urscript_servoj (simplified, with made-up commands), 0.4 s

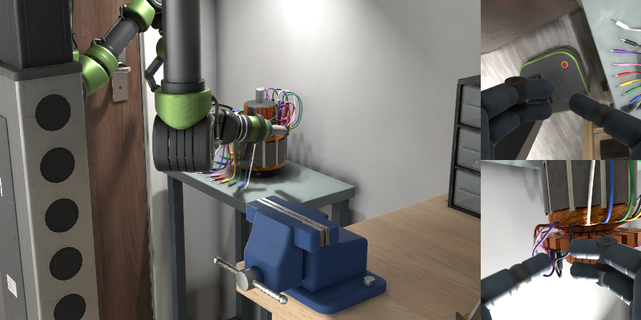R joints -51 -12 96 -79 -56 -12, 484 79 143, 78 56 -27, -58 81 0, 15, tips 0 -17 130, 12 15 131, -12 15 131. L joints 16 -15 140 21 -103 145, 334 272 209, -18 8 -98, 86 -47 -19, 13, tips 0 16 130, 12 -14 131, -12 -14 131. Torso joints 665. Base. Camera -619 -1354 672, 55 77 -32, 81 -59 -1
right: servoj([-0.8910, -0.2033, 1.6834, -1.3807, -0.9793, -0.2144])
right: rq_move(225)
right: set_thumb([0.000, -0.017, 0.130])
right: set_index([0.012, 0.015, 0.131])
right: set_middle([-0.012, 0.015, 0.131])
left: servoj([0.2787, -0.2620, 2.4478, 0.3625, -1.8014, 2.5250])
left: rq_move(228)
left: set_thumb([0.000, 0.016, 0.130])
left: set_index([0.012, -0.014, 0.131])
left: set_middle([-0.012, -0.014, 0.131])
set_torso([0.665])
set_base([0.000, 0.000, 0.0000])

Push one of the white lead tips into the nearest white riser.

right: servoj([-0.8755, -0.1188, 1.7544, -0.9150, -1.2164, -0.8921])
right: set_index([0.012, 0.015, 0.130])
left: set_index([0.012, -0.015, 0.131])
left: set_middle([-0.012, -0.015, 0.131])
set_base([0.000, 0.000, 0.0001])
